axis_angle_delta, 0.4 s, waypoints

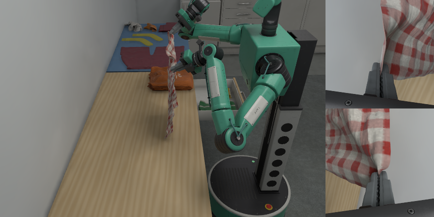R 539 -83 1362, 73 25 -63, 53 38 76, 2. L 533 206 1291, 79 -34 -51, -59 -18 -79, 2. Base. Camera 548 1412 1896, 3 -82 -57, -100 -2 -3

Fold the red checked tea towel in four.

right position: -4.2 -0.7 -2.7; rotation: 0.82 0.53 0.20 6.8; gripper: 0.0
left position: -3.6 1.7 3.4; rotation: 0.80 0.43 -0.41 10.2; gripper: 0.3
base: 0.0 0.0 0.0
